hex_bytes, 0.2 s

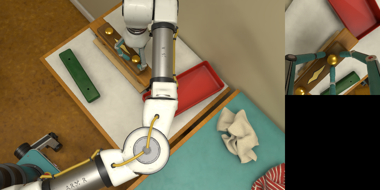R 7 880 438, 0 100 0, -59 0 -81, 43, tips 0 -28 199, 24 14 199, -24 14 200. Camera 1018, 3 94 33, 100 -3 0

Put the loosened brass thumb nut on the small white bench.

8008007FC7F87F5D63C18800800800800800800800800800
